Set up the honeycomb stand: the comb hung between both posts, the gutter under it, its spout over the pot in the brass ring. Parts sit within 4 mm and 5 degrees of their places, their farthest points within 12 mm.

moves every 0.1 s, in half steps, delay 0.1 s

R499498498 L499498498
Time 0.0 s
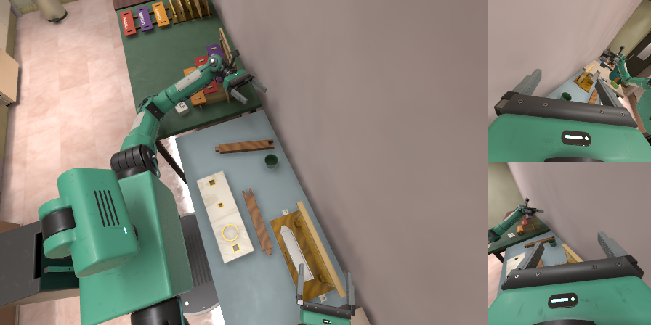C565 R544673250516507598599499484110e486708127 L501682403572506431436470429110e381714412

R499496498 L499496498
R497490500e501494502 L497490500e503492500
R496482498e501484502 L497480500e502482499
R496474498e500476500 L499474498e500474500
R499468498e501468502 L499466498e501468502
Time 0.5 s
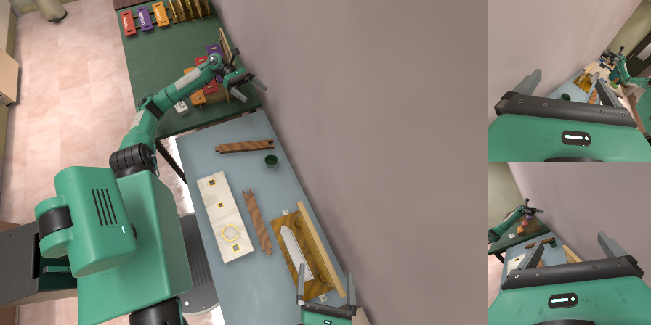C565 R544670250516507598599500484110e486706127 L502679404572506431436470429110e381712412

R499460498e503462500 L498458497e503462500
R499452498e504458502 L497452500e501458502
R497448500e506456501 L497450500e502454503
R497452500e504456502 L499452498e502456503
R498458497e501460502 L499456498e503458500
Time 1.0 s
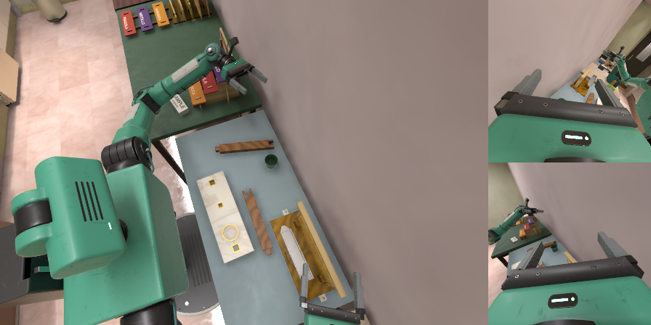C565 R544658250516507598599500484110e487695127 L502667404572506431436470429110e381701412

R498458497e501460502 L498456497e503458500
R499460498e501462502 L496458498e502460499
R497460500e501462502 L497460500e502460499
R497458500e501460502 L499458498e503458500
R499456498e503458500 L499454498e501456502
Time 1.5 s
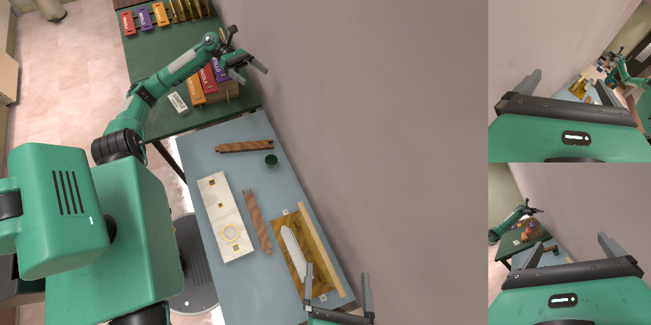C565 R544647250516507598599500484110e487684127 L502656404572507431436470429110e381690412

R498458497e501460502 L497456500e501458502
R498458497e501462502 L497458500e503460500
R499458498e501460502 L498458497e503460500
R499460498e501460502 L498460497e502460499
R497458500e501460502 L499458498e503458500
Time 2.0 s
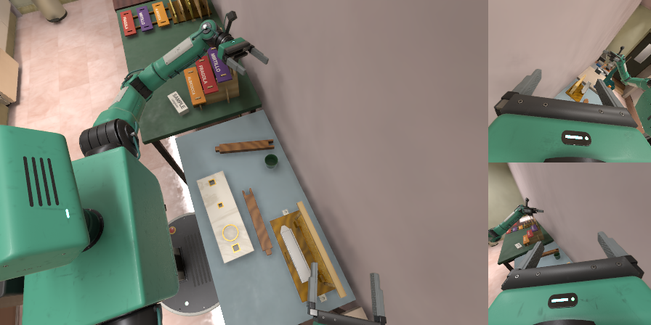C565 R544635250516507598599500484110e487672127 L502644403572506431436470429110e381678412

R496454498e503458500 L497454500e503456500
R498456497e501460502 L497456500e503458500
R499458498e501462502 L498458497e503458500
R499456498e502460503 L499456498e503456500
R497456500e501458502 L499454498e503456500
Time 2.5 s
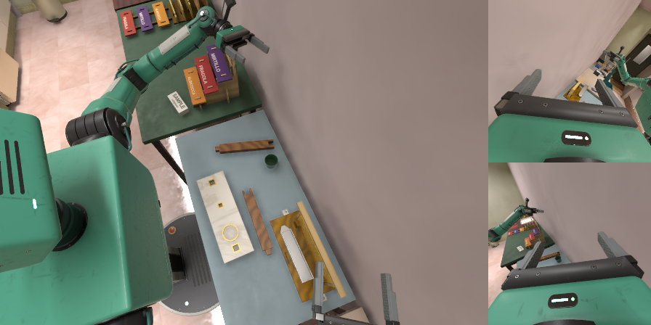C565 R544624250516507598599500484110e487661127 L502632403572506431436470429110e381667412

R496456498e501456502 L496454498e501456502
R498456497e501458502 L496456498e501458502
R498456497e501460502 L497456500e503458500
R497456500e504458502 L499454498e503456500
R497458500e501458502 L499456498e503458500
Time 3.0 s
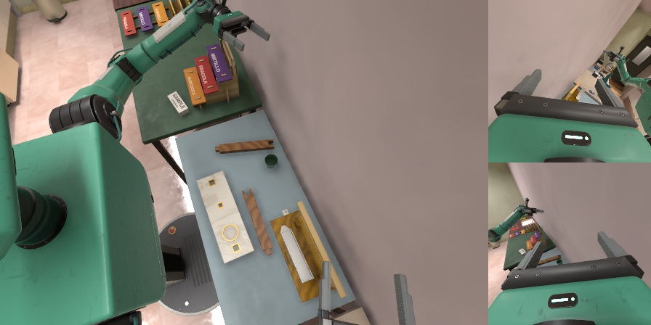C565 R544612250516507598599500484110e487649127 L502620404572506431436470429110e381655412

R498458497e501460502 L498458497e503458500
R498456497e501460502 L496456498e501458502
R499460498e501462502 L496460498e503460500
R497466500e500466503 L499466498e502464499
R497476500e497474502 L499474498e502470499
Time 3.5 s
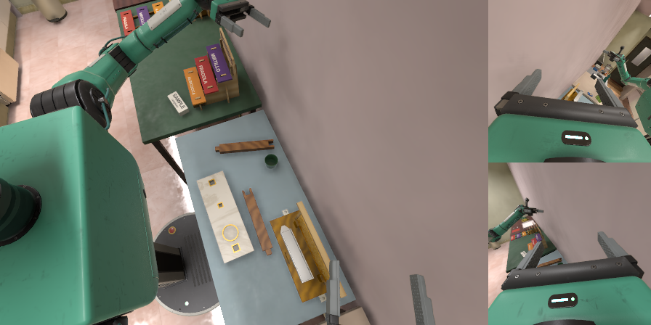C565 R544601250516507598599500484110e487637127 L501609403572507431436470429110e381643412

R498484497e500484503 L497482500e502482499
R498490497
hold
hold
hold
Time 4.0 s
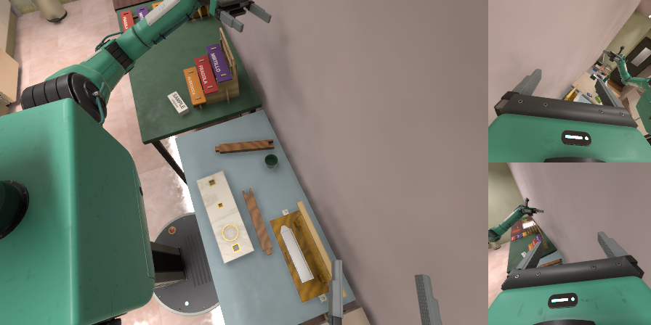C565 R544598250516507598599500484110e486633127 L502607404572506431436470429110e381639412

L498496497
L498498497500500500475
L499520488504498502500
L504548478509496506500
L506572467511494509500
L509586461513494511500
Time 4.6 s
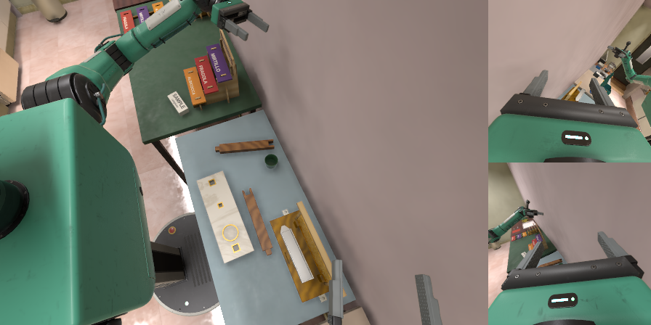C565 R544598250516507598599500484110e486633127 L503614401574512433438472427085e379640411

L510594459513494511500
L510596459515492511500
L509598457515492511500
L509598457514492512500
L509598457515492514500
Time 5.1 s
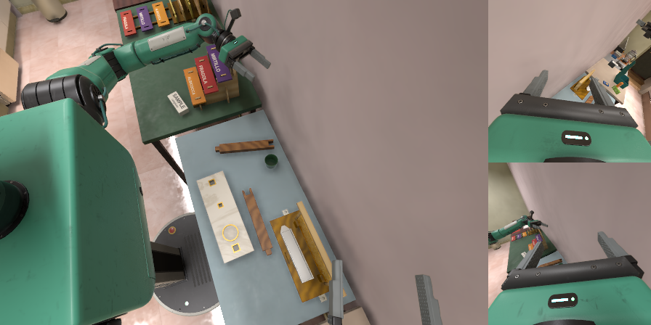C565 R544598250516507598599500484110e486633127 L506641389576527441446476419085e374643408

L510596459516492513500
L508598460515492511500
L508598460514492512500
L508598460515492514500
L508596460515492511500
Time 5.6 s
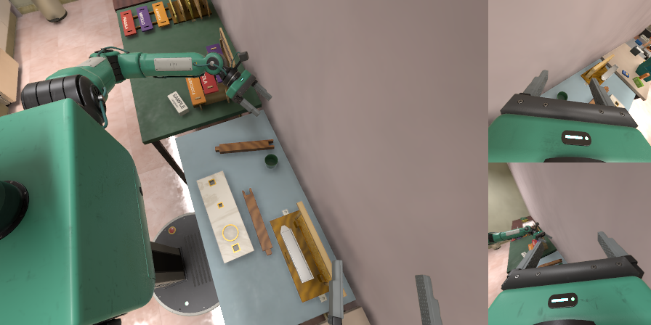C565 R544598250516507598599500484110e486633127 L509669378576544452455481412085e374644407

L508598460515492511500
L507596461515492514500e525548473
L508596463516492513500
L509600461515492511500
L511598463515492511500
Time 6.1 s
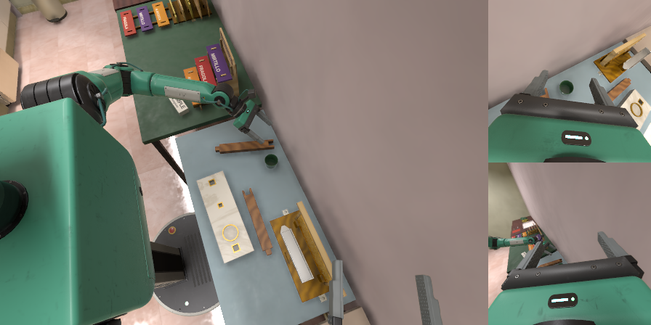C565 R544598250516507598599500484110e486633127 L512696367573558465463490407085e379654402

L511598468516492513500
L512590472514492512500
L511582478513492511500
L508570484511494509500
L509556491509496506500
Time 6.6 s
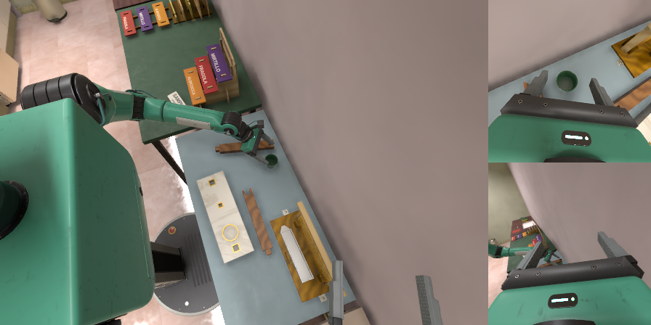C565 R544598249516507598599500484110e486633127 L516722359568570478471498404085e386671386

L505532497505498504500
hold
L498498501
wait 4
L498496501
hold
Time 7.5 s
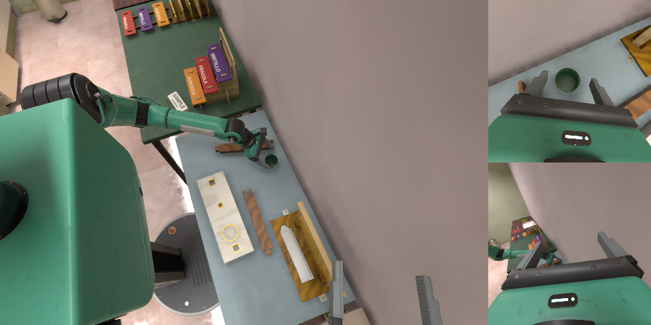C565 R544598249516507598599500484110e486633127 L517728358567572481472501404085e389675381

hold
hold
L502514499
L509530499499498498500
L510538497
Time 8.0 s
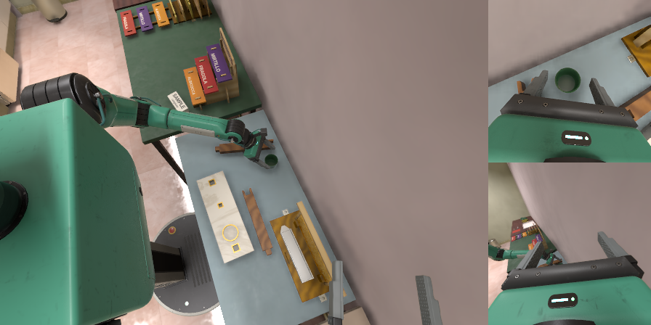C565 R544598249516507598599500484110e486633127 L517730358567572481472501404085e389675381

L510538497
L508532497
L503522498
L500510500
hold
